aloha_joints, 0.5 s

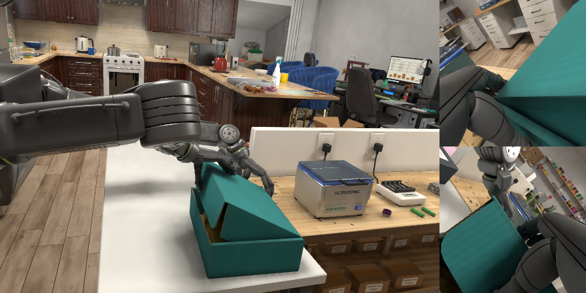R joints 102 9 -114 103 34 -67 95, 552 76 933, 36 -2 -93, 88 33 34, 81, tips 13 -10 103, 18 89 104, 3 89 105, -11 90 102, -24 88 86. L joints 67 22 -58 42 92 -52 -27, 703 139 848, -4 -29 -96, -82 55 -13, 80, tips 12 7 104, 18 -85 105, 3 -86 105, -11 -86 103, -23 -86 87. Torso joints 671. Base. Camera 310 -720 1302, 28 91 -31, 96 -27 9
[1.162, 0.379, -1.012, 0.727, 1.607, -0.906, -0.480, 0.99, 0.012, 0.007, 0.104, 0.018, -0.085, 0.105, 0.003, -0.086, 0.105, -0.011, -0.086, 0.103, -0.023, -0.086, 0.087, 1.784, 0.154, -1.997, 1.797, 0.598, -1.172, 1.666, 1.00, 0.013, -0.010, 0.103, 0.018, 0.089, 0.104, 0.003, 0.089, 0.105, -0.011, 0.090, 0.102, -0.024, 0.088, 0.086, 0.671, 0.000, 0.000, 0.000]

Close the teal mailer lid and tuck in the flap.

[1.159, 0.381, -1.012, 0.731, 1.608, -0.906, -0.482, 0.95, 0.012, 0.007, 0.104, 0.018, -0.077, 0.107, 0.003, -0.086, 0.105, -0.011, -0.087, 0.103, -0.024, -0.085, 0.087, 1.768, 0.151, -2.005, 1.794, 0.560, -1.176, 1.686, 1.00, 0.012, -0.006, 0.103, 0.018, 0.089, 0.104, 0.003, 0.088, 0.105, -0.011, 0.089, 0.102, -0.024, 0.087, 0.086, 0.671, 0.000, 0.000, 0.000]
